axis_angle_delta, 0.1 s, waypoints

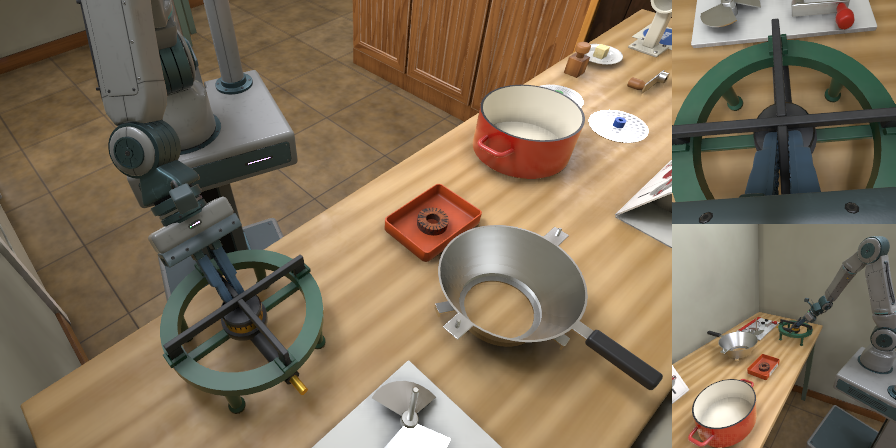R 551 -5 111, 62 20 -76, 31 -95 0, 8. Camera 970 4 657, -64 24 -73, 39 92 -4

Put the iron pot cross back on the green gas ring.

position: 0.0 0.0 -0.1; rotation: 0.55 0.62 -0.56 0.2; gripper: 6.1
